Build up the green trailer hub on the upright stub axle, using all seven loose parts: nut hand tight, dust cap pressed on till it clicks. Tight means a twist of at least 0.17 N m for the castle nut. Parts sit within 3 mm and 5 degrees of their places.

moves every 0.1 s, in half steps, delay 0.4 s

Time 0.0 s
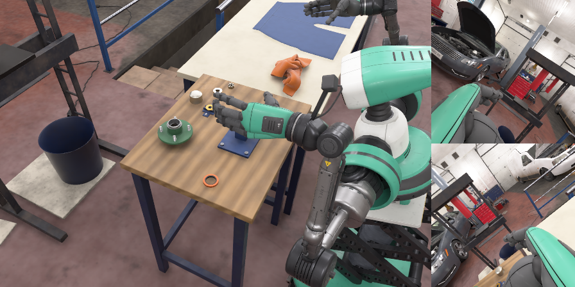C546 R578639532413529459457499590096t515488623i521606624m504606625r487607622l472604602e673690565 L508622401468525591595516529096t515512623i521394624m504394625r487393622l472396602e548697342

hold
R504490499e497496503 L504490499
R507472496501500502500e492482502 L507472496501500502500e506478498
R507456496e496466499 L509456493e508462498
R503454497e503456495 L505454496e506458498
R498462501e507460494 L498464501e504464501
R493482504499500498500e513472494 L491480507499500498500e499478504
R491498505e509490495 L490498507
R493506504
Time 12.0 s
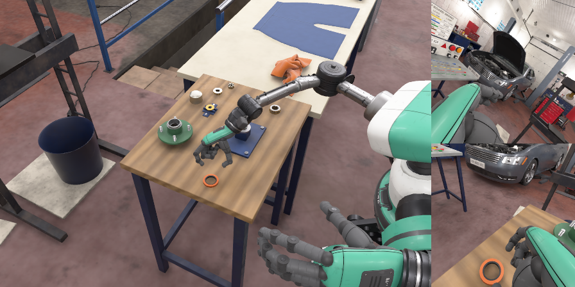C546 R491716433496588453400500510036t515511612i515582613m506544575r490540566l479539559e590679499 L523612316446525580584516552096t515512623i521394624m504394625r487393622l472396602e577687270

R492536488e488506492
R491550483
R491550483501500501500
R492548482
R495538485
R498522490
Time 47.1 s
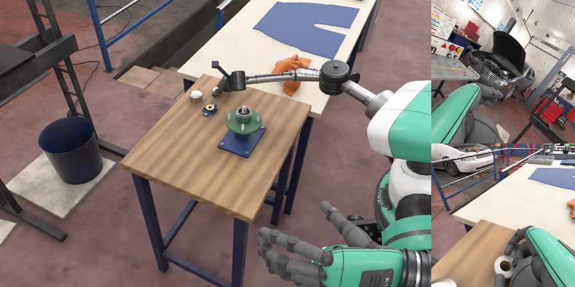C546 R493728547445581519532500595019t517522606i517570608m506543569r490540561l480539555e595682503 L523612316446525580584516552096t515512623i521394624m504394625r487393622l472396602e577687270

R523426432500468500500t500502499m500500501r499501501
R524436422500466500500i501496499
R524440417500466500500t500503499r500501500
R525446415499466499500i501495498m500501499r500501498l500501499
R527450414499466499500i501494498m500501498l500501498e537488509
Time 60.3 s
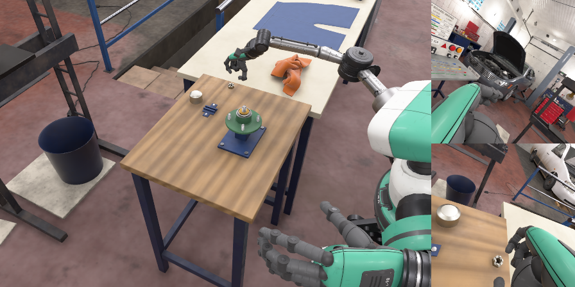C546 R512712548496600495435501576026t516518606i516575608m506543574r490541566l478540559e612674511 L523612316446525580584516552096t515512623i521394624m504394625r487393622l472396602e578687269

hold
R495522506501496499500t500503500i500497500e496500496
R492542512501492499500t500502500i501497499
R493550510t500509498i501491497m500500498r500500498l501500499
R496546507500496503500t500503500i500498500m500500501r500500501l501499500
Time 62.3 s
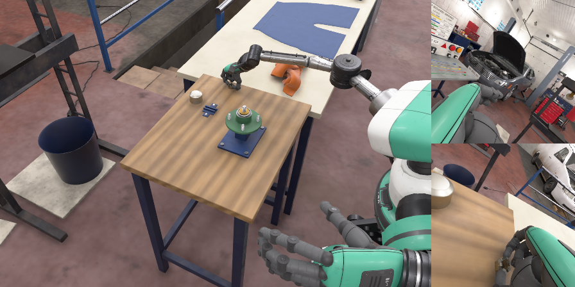C546 R509730556500600500432500573011t517527607i518564608m506543574r490540566l479539560e606680509 L523612316446525580584516552096t515512623i521394624m504394625r487393622l472396602e578687270

R501498499t501507498i502492497m500500497r500500497l501501497
R501490499m500500497r500500497
R500482500m500500497r500500497l500500498
R501472499t500507497m500500497r500500497l500500498
R501462493500498500500
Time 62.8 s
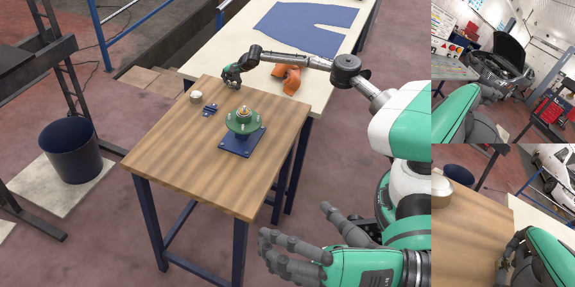C546 R509730556500600500432500573010t517529606i518564607m506543571r490540563l479539557e606680509 L523612316446525580584516552096t515512623i521394624m504394625r487393622l472396602e578687270

R503444473500492500500m500500497r500501497l500501498
R503428452500486500500
R505424432500482500500e527472509
R506428419499482499500m500501498r499501499l500501498e527474506
R507436409499480499500e524480506
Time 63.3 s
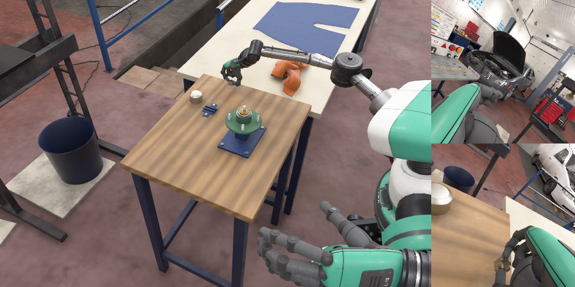C546 R509724555500600500431500572010t518529607i519564608m506543567r490540559l479540554e607678510 L523612316446525580584516552096t515512623i521394624m504394625r487393622l472396602e578687270

R508442405499480499500e521484503
R508450402499480499500m500501499r500501499e519488503
R506452401500480500500e511486499
R506460398499480499500e504488498
R508462396499480499500e503484497
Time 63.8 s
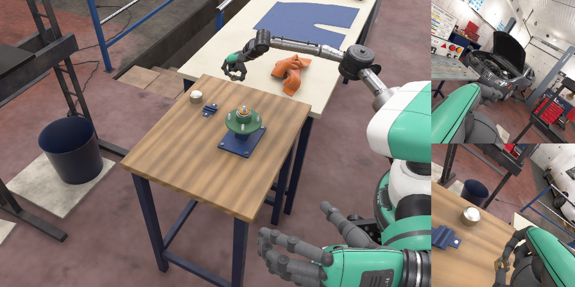C546 R511705535499600500420499560010t518529607i519564608m507544563r490542557l478542551e614672512 L523612316446525580584516552096t515512623i521394624m504394625r487393622l472396602e578687269

R507466393499480499500
R507470391499480499500
R509480389499480499500
R507488393500482500500
R507496409499484499500
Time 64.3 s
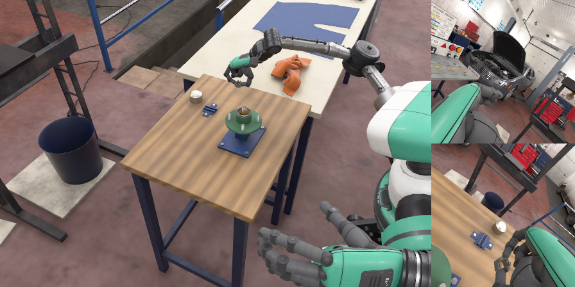C546 R514694508499600501411499545010t518529607i519564608m506545563r490543556l478542551e617669512 L523612316446525580584516552096t515512623i521394624m504394625r487393622l472396602e578687269

R505502429499486499500
R504504460
R501502487
hold
hold
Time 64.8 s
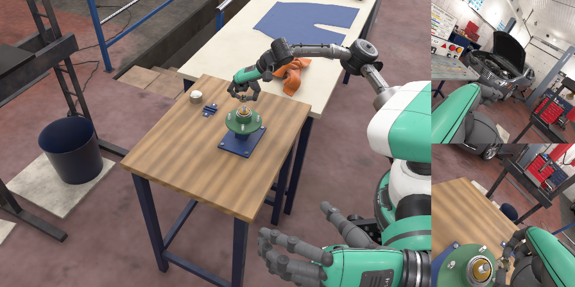C546 R517690482500600500405500530010t518529607i519564608m506545563r490543556l478542551e614666511 L523612316446525580584516552096t515512623i521394624m504394625r487393622l472396602e578687269

R501506501e507496501
R502512504
R502514504
R500516503
R500518500
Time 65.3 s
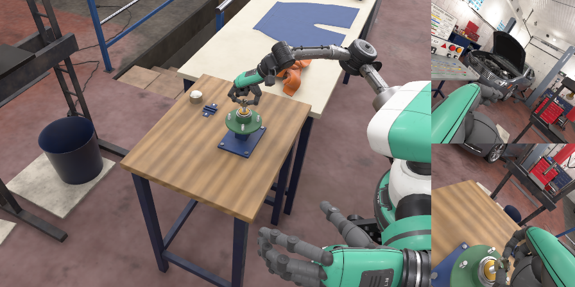C546 R517691479500600500404500528010t518529607i519564608m506545563r490543556l478542551e613666510 L523612316446525580584516552096t515512623i521394624m504394625r487393622l472396602e578687269

R500522500
hold
hold
R500502503
hold
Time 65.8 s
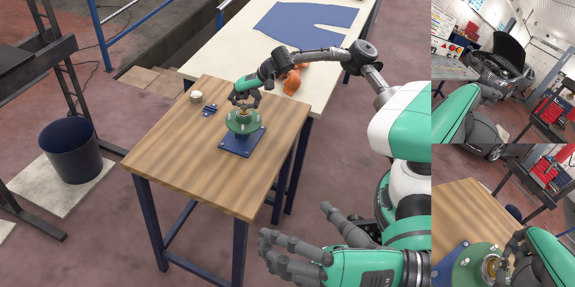C546 R517695479500600500404500528010t518529607i519564608m506545563r490543556l478542551e614667511 L523612316446525580584516552096t515512623i521394624m504394625r487393622l472396602e578687269

Rt501507497i500491496
R499504501500506500500t501508496i500490495
R499506499500514500500i501490495
R499506499500532500500
R499506499499550499500
R499506499499564499500e464478481
R499506499499572499500
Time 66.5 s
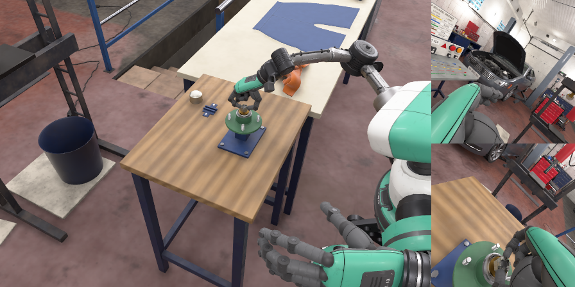C546 R517696479500600500404500530011t519529607i518563608m506545563r490543556l478542551e614667511 L523612316446525580584516552096t515512623i521394624m504394625r487393622l472396602e578687269

R500506497501578499500
R500506497501580499500
R500506497499578499500e446472459
R500506497499572499500e455458454
R500504497501546499500
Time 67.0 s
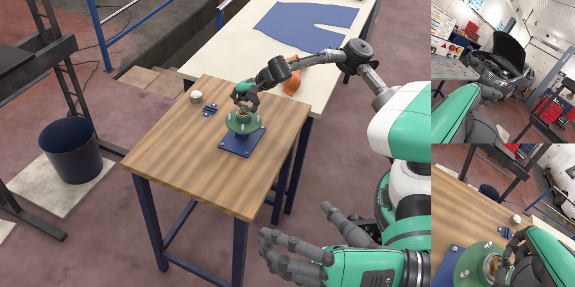C546 R517697479500600499428500569011t518529606i518564608m506545563r490543556l478542551e607663507 L523612316446525580584516552096t515512623i521394624m504394625r487393622l472396602e578687269

R500504497501518499500
hold
hold
R500504497500498500500t500506498i501492497e504492498
R500504497500492500500t500502499i500497499e507486498
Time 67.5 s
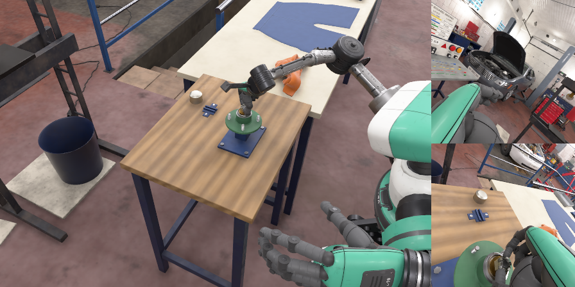C546 R517697479500600500482500598011t518529606i518564607m506545563r490543556l478542551e596656497 L523612316446525580584516552096t515512623i521394624m504394625r487393622l472396602e578687269

R499504499500478500500t500499500i500501500e517486505
R500504500500460500500t500498500i500501500
R500504500500430500500t500497501i500502500
R499500501500404500500t500497501i500502500
R500498503500390500500t499496500i499503500
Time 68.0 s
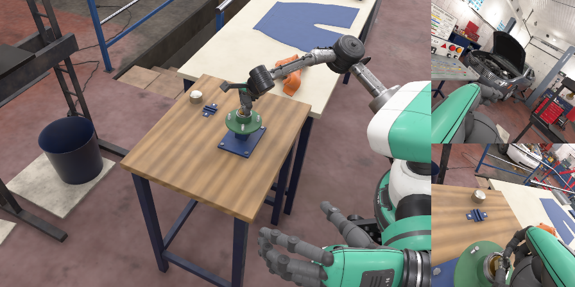C546 R517697479500600500481500598010t518529606i518564608m506545563r490543556l478542551e596654496 L523612316446525580584516552096t515512623i521394624m504394625r487393622l472396602e578687269

R500498503500388500500
R499498501500388500500e561542534
R497498500499388501500i500501500m500499505r500498503l500499501
R497498500499390501500m500499506r500498506l500498505
R499500501499392501500m500500506r500499505l500499504e499520504
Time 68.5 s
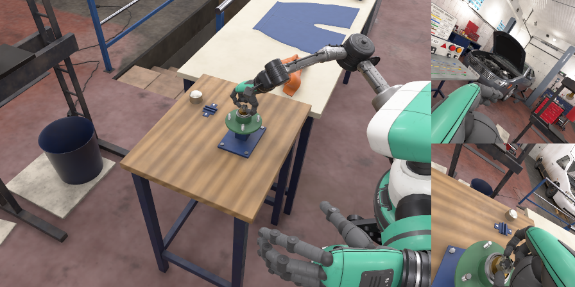C546 R517698479501600500423500564017t518525607i517568608m506545563r490543556l478542551e609660506 L523612316446525580584516552096t515512623i521394624m504394625r487393622l472396602e578687269

R497500500499390501500m500500506r500500503l501499506
R497498497497388500500m500499505r500500502
R497500497497388500500t499500500m500499504r500500502l501499504
R498500496497388500500r500500502e416500465
R501500496499386499500r500500502
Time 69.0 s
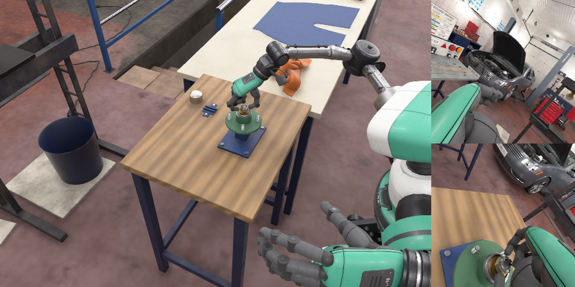C546 R517698479501600501405501469019t518523606i517570608m506544568r490541561l478540555e617668512 L523612316446525580584516552096t515512623i521394624m504394625r487393622l472396602e578687269

R501498496500392500500r500500502e398488437
R501498496499428499500
hold
R503500500501494499500
hold
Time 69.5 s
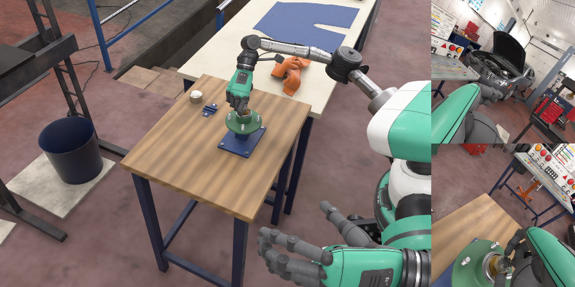C546 R516697479500600500477500403018t517523606i517570608m506543574r490541564l479539559e598670504 L523612316446525580584516552096t515512623i521394624m504394625r487393622l472396602e578687269

hold
R499500499500496500500t500502500i500497500
R499498499500490500500t501505500i501495500
R500498500500490500500i501495500
Ri501495500
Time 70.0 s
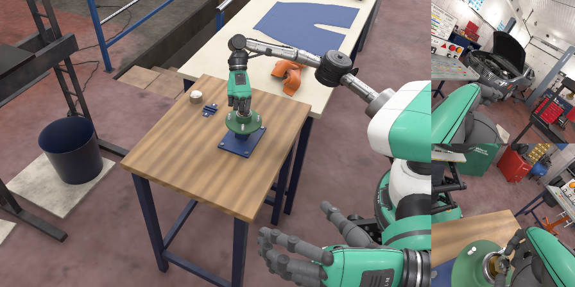C546 R516697478500600500509500400018t517523606i517570608m506543574r490541565l479539560e590669497 L523612316446525580584516552096t515512623i521394624m504394625r487393622l472396602e578687269

R500500500500522500500t500497500i501495500
R499500501500554500500t500498500i500499500e549500539
R502500504500584500500t500503499i500498498m500500499l500500499
R503498506500602500500t500507498i500494497m500500497r500500497l500500497
R503498506499612501500t501509497i501491496l501500497e597496550
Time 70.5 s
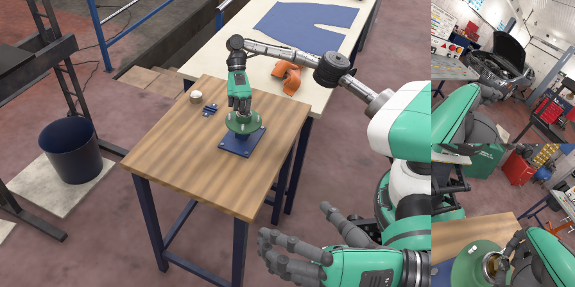C546 R516697478500600500515500401012t517527606i518564608m506543574r490541565l479539560e588668496 L523612316446525580584516552096t515512623i521394624m504394625r487393622l472396602e578687269

R503498503499614501500m500500497r500500497
R503498500499612501500t501509496i502489495m500500497r500500497l501501497
R503498500499608501500m500500497
R503498497499608501500m500500497r500500497l500500498e530480503
R503498497499608501500m500500497r500501497l500500498
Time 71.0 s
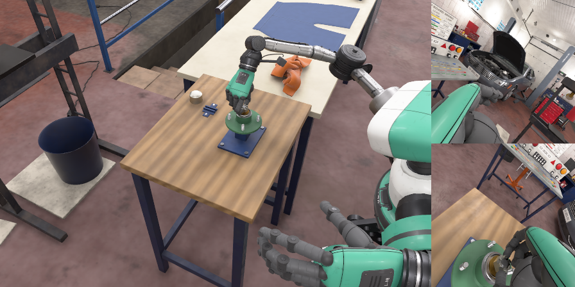C546 R516698479501600501443501418011t517528606i518564608m507543572r490541563l479539557e607669508 L523612316446525580584516552096t515512623i521394624m504394625r487393622l472396602e578687269

R503498494501610501500e484464485
R501498493501612501500t500508496m500500497r500501498l500501498
R501498493501614501500e440450462
R500498494500614500500m500501498r499501498l500501499
R498498493501614499500e419456443
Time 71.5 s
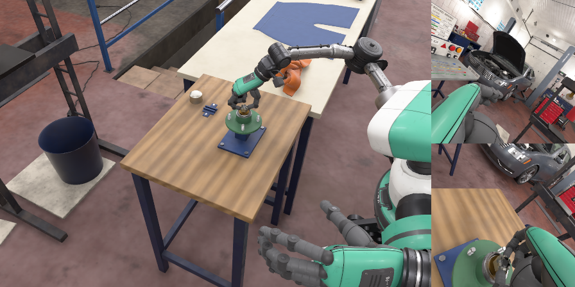C546 R517698479501600499400501503010t518528607i518564608m507543567r490541559l479539554e618665511 L523612317446525580584516552096t515512623i521394624m504394625r487393622l472396602e578687270

R498500493501610499500
R497498494503576500500m500501499r500501499l500501499
R497498494501532499500
hold
hold
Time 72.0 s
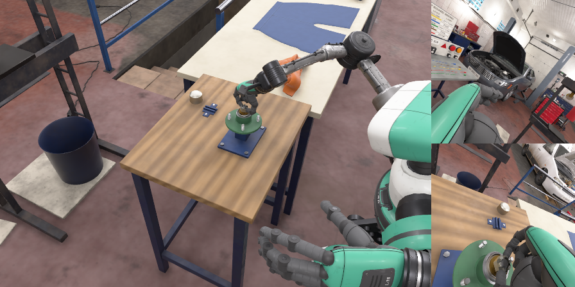C546 R518698479500600499451501587011t517528607i517564608m507544564r490542556l478541552e604654501 L523612317446525580584516552096t515512623i521394624m504394625r487393622l472396602e578687270

R497500497500498500500t501507497i502490495
R497500497500492500500t501503499i501496499
R497500497500478500500t500499500i500501500
R496500499500460500500e528500517
R497498500500432500500t500497500i500502499
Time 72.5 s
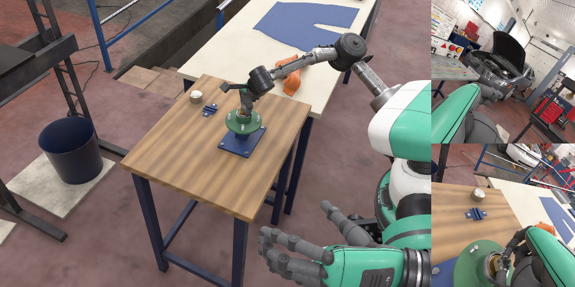C546 R518698479500600500483500599011t516529607i517564609m507545563r490543556l478542551e596652496 L523612317446525580584516552096t515512623i521394624m504394625r487393622l472396602e578687270

R499498501500408500500t500497500i500502499
R500496503500396500500t499495500i499505500m500500501r500500501e572534549
R500500503500394500500t500498500i499504500m500499505r500499502l500499501
R499498501500392503500m500499506r500498506l501498505
R499500501499392501500m500500506r500499504l500498504e542538525
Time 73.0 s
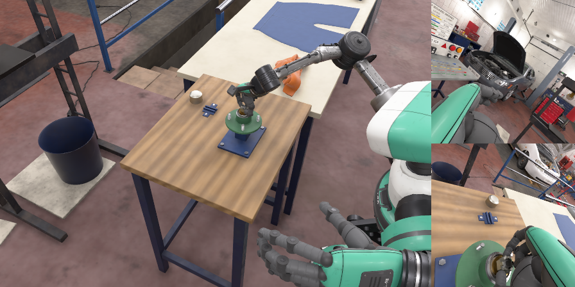C546 R517698478500600500455500589014t516527607i517566609m507545563r490543556l478542551e602653500 L523612316446525580584516552096t515512623i521394624m504394625r487393622l472396602e578687269

R499498501499394501500i500499500m500500506r500499506l501499506
R499498501499394501500m500499505r500499505
R499500501499394501500l501500504
R497500500499392501500r500500502e459514492
R496500499499392501500m500500501
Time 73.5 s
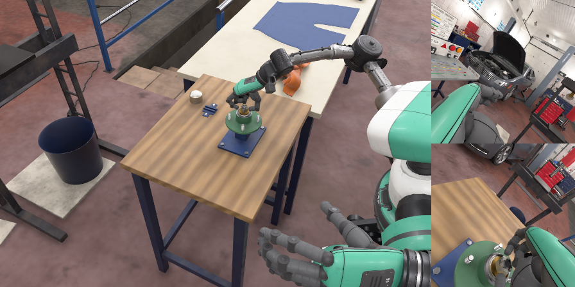C546 R517698479501600500401501513019t516524607i517571608m507544569r490541560l478540555e617663511 L523612316446525580584516552096t515512623i521394624m504394625r487393622l472396602e578687269

R497498497499392501500
R500500497499394499500e410500459
R500500497499394499500
R501500496500394500500
R501500496501400499500
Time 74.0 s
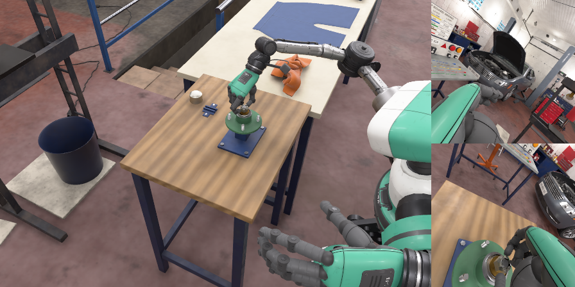C546 R516697479500600501433501425018t516524607i517570608m507543574r490540566l479539560e610668510 L523612316446525580584516552096t515512623i521394624m504394625r487393622l472396602e578687269

R501498496501436499500
R503498497501476499500e476490476
hold
R503500503501500499500
hold
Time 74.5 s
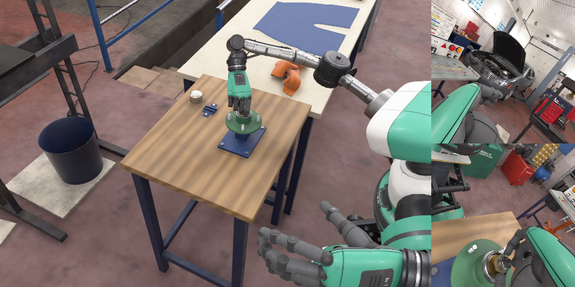C546 R516698478499600499523499403018t516524607i517570608m507543574r490540566l479539560e586669494 L523612316446525580584516552096t515512623i521394624m504394625r487393622l472396602e578687269

R499500499
Rt501503500i501497500
R500498500500496500500t501505500i501494500
R501500501500492500500
R500500500500492500500i500494500
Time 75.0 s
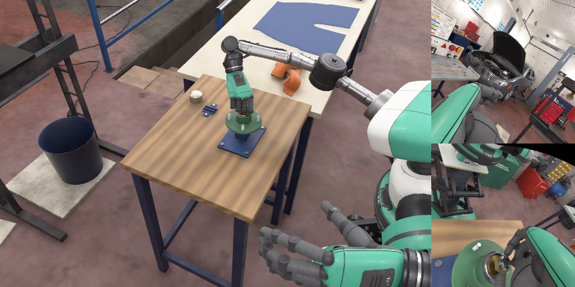C546 R516698478500600499533499406018t516524607i517570608m507543574r490540566l479539560e584667491 L523612316446525580584516552096t515512623i521394624m504394625r487393622l472396602e578687269

R500500500500498500500t500497499i500499499
R500500500500522500500t500501499i501496498m500500499r500500499l500500499e519494520
R500500503500552500500t500505497i501493496m500500497r500500497l500500497
R502498504500580500500t501508497i502491496
R502498504500598500500m500500497r500500497l501500497e600500571
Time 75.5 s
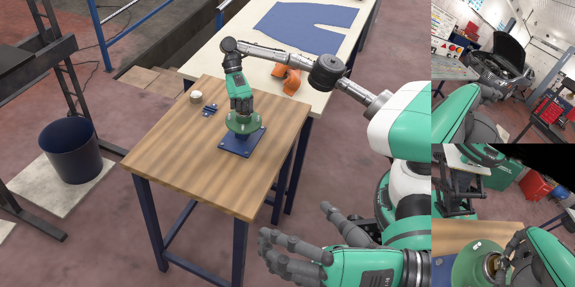C546 R516697478500600499537499407011t517528607i518564609m507543574r490540566l479539560e582667489 L523612316446525580584516552096t515512623i521394624m504394625r487393622l472396602e578687269

R502498504499606501500t501508497i502489495m500500497r500500497
R503498503499608501500m500500497l501501498
R504498501499608501500m500500497r500500497l500500498e591492536
R504498501499608501500m500500497l500500498
R504498498499608501500i502489495m500500497r500501497l500500498
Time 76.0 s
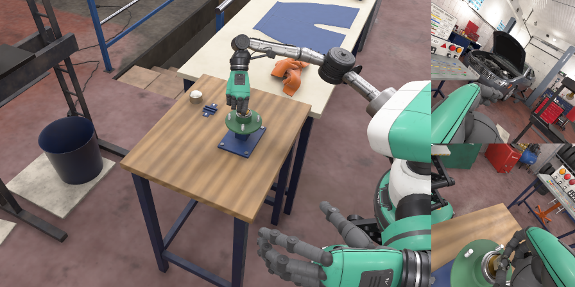C546 R516698478500600501486501401010t517528606i518563608m507543571r490540563l479539557e596667501 L523612316446525580584516552096t515512623i521394624m504394625r487393622l472396602e578687269

R503498497499608501500
R504498496499606501500m500500497l500501498
R503498494501606501500m500501498r499501498e495464488
R501498493501608501500
R501498493500608500500e454450467
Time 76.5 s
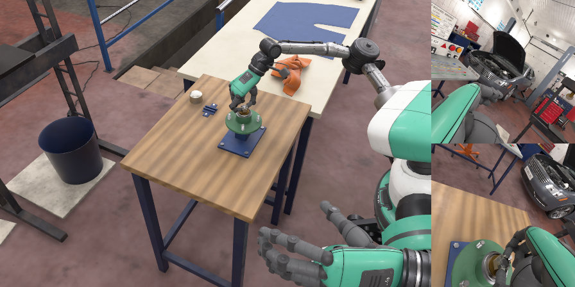C546 R516698479501600500410501457010t517529606i518564608m507544566r490540559l479540553e617665511 L523612317446525580584516552096t515512623i521394624m504394625r487393622l472396602e578687270

R498500493500608500500m500501499r500502499l500501500
R498500493501608499500e427452447
R498500493501608499500
R498500493501600499500e425470440
R497498494503564500500
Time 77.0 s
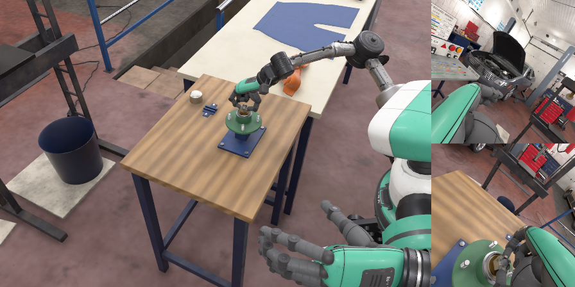C546 R518698479500600499414501551010t517529607i518564608m507544563r490542556l478541551e614657507 L523612317446525580584516552096t515512623i521394624m504394625r487393622l472396602e578687270

hold
R496500496500504500500
hold
Rt501506498i501491496
R496500496500496500500t500502499i500497499
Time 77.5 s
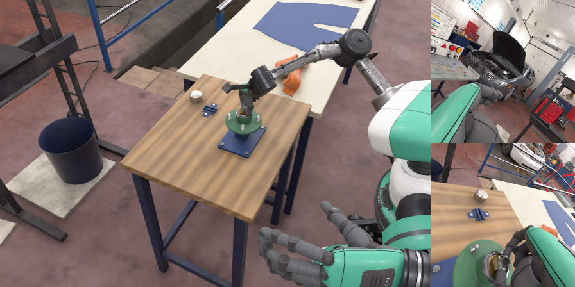C546 R518698479500600500482500598011t516529607i518564609m507545563r490543556l478542551e598648494 L523612316446525580584516552096t515512623i521394624m504394625r487393622l472396602e577687270

R496500496500492500500t500499500i500501500
R496500499500478500500t500498500i500501500
R497498500500462500500t500497500i500502499
R499498501500434500500t500497500i500502499
R499498501500410500500t500496500i500506500m500499502r500499501l500499501e565524548
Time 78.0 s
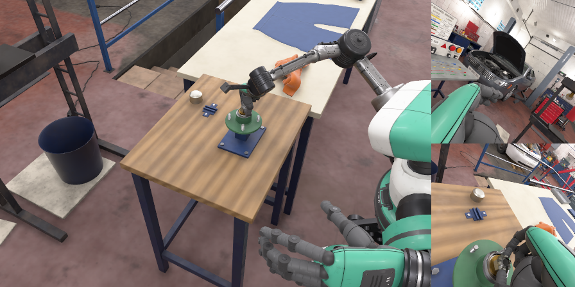C546 R518698479500600500483499598011t516529607i517564609m507545563r490543556l478542551e598648494 L523612316446525580584516552096t515512623i521394624m504394625r487393622l472396602e577687270

R500498503500400500500i500504500m500499505r500499502l500500503
R500498503500398500500t501499500m500500506r500498506l500499504
R499500501500398500500i500500499m500500506r500499504l501497504e556544537
R499500501500396500500m500500506r500499506l501498504
R499498501499396501500m500499505r500499505l501499504
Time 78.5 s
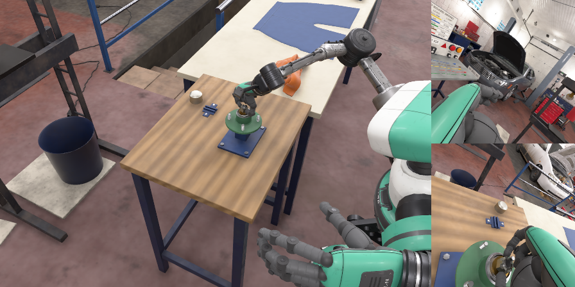C546 R517698479500600500440500580017t516525606i517568608m507545563r490543556l478542551e607652502 L523612316446525580584516552096t515512623i521394624m504394625r487393622l472396602e577687270

R499500501499398501500r500499503l501500502
R497500500499398501500r500500502l500500502e487518502
R497500500497396500500r500500501l500500501
R499498499497396500500
R497500497497396500500
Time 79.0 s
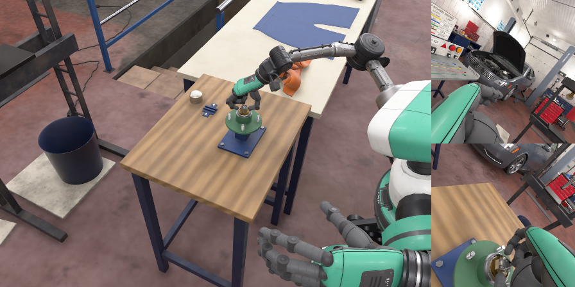C546 R517698479501600501400501498018t517524606i517570608m507544573r490541564l478539558e618662511 L523612316446525580584516552096t515512623i521394624m504394625r487393622l472396602e577687270

R498500496500398500500e419504467
R498500496500398500500
R501500496500396500500
R501502496500402497500e403494428
R501500496500438497500
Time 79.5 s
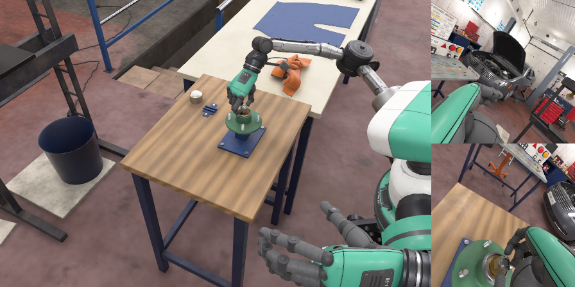C546 R516698479500600500443500418018t517524606i517570608m507543574r490540566l478539560e608667508 L523612316446525580584516552096t515512623i521394624m504394625r487393622l472396602e578687269

hold
hold
hold
R500500500501496499500t500503500i500497500
R501500499501494499500t500505500i500495500
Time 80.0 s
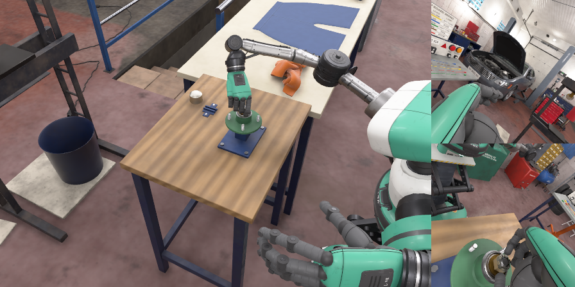C546 R516698478499600499521499402018t517524606i517570608m507543574r490540566l478539560e587666494 L523612316446525580584516552096t515512623i521394624m504394625r487393622l472396602e577687270

R501500499500494500500
R501498501500498500500i500495500
R500498500500524500500t500497500i500495500
R500498500500554500500i500498500
R501498501500578500500t500502499i500498499l501500499
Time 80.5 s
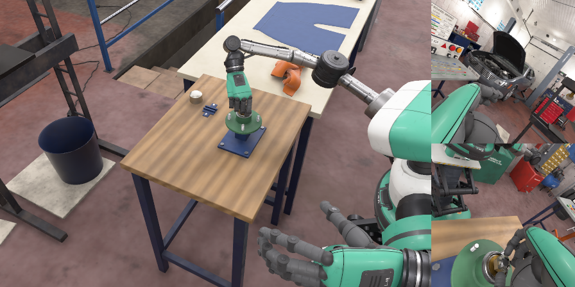C546 R516698478500600500525500403014t517526607i517568608m507543574r490540566l478539560e586666493 L523612316446525580584516552096t515512623i521394624m504394625r487393622l472396602e577687270

R502498504499594501500t501507497i501495497m500500497r500500497l501500497e592498562
R502498504499602501500t501510497i501492496
R503498503499604501500m500500497r500500497l501500497
R501498501499604501500t501509497i502490496m500500497r500500497l501500497e579492529
R501498501499604501500m500500497
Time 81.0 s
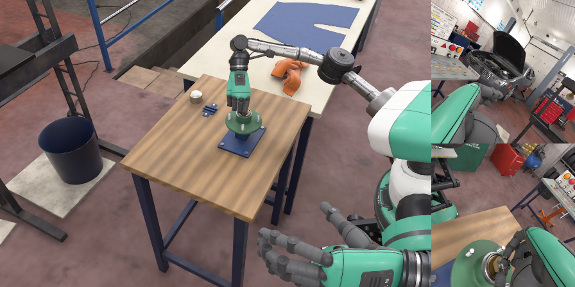C546 R516698478501600501493501400013t517526607i518564608m507543574r490540566l479539559e594667500 L523612316446525580584516552096t515512623i521394624m504394625r487393622l472396602e577687270

R503498500499602501500m500500497r500500497l500500498
R503500497500602503500m500500497r500501497l500500498
R503500497500604503500e511472494
R501500496499604501500m500500497r500501498l500501498
R501500496500604500500e469454475
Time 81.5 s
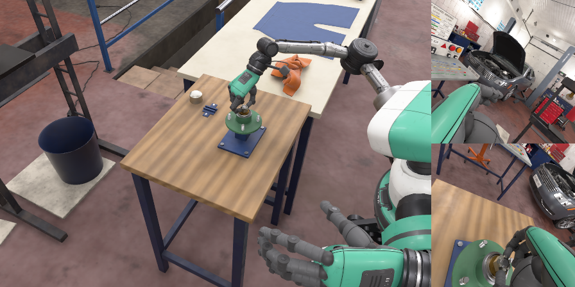C546 R516698479501600500415501447011t517528607i518564608m507544569r490540561l479539555e615665510 L523612316446525580584516552096t515512623i521394624m504394625r487393622l472396602e578687270

R500500494500602500500
R500500494503602500500i502489495m500501498r499501499l500501499
R500500494501604499500e429454447
R500500494501604499500
R498500493501596499500i501490495r500501499l500501500
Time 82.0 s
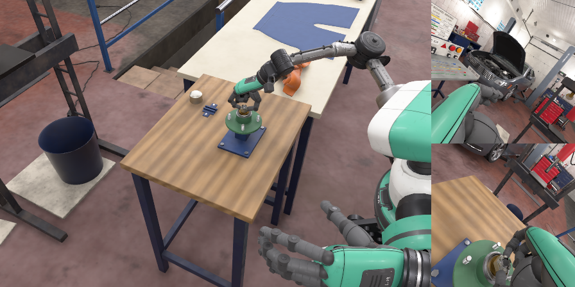C546 R517698479500600499407501537011t517528607i518564608m507544564r490541557l479540552e617658508 L523612317446525580584516552096t515512623i521394624m504394625r487393622l472396602e578687270

R497500494503562500500e453484460
hold
R497500497500504500500
hold
R497500497t501506497i502491496
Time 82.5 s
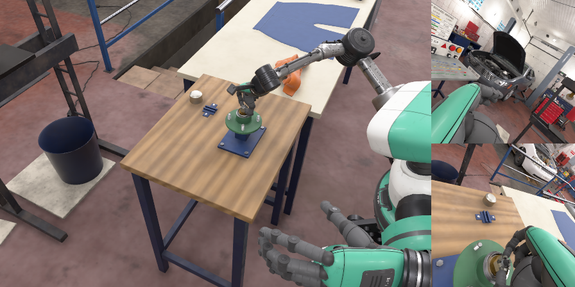C546 R518698479500600500473500596011t517528607i517564608m507545562r490542556l478541551e600648496 L523612316446525580584516552096t515512623i521394624m504394625r487393622l472396602e578687269

R497500497500496500500t500502499i500497499
R497500497500492500500t500499500i500501500
R497500497500478500500t500498500
R499500499500460500500t500497500i500502500
R499498501500432500500t500497500i500502500e547514537
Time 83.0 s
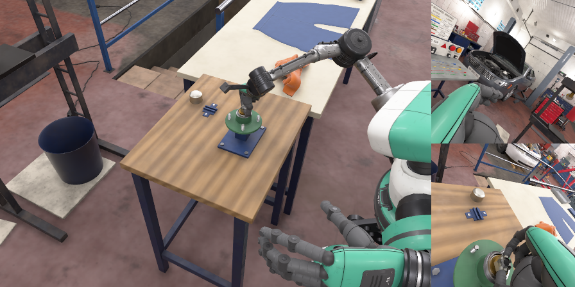C546 R518698479500600500483500599011t517528607i517564608m507545562r490543556l478542551e598647493 L523612316446525580584516552096t515512623i521394624m504394625r487393622l472396602e578687269

R500498503500408500500t499497500i499504500
R500498503500396500500t500498500m500500502r500499501l500499501
R499500504500394500500i500502499m500499506r500497503e566544546
R497498503500394500500r500498506l501498505
R497498500499394501500m500500506l501499503
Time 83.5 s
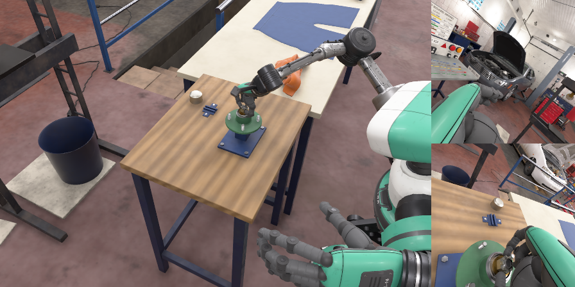C546 R517698478500600500447500585016t517525607i517567609m507545562r490543556l478542551e604649498 L523612316446525580584516552096t515512623i521394624m504394625r487393622l472396602e578687269

R499500501499394501500m500500506r500500503l501499506
R499498501499394501500r500500502e505528510
R497498500499394501500r500500502
R499498499499392501500m500500501r500500502
R499500499497392500500r500500502l500500501
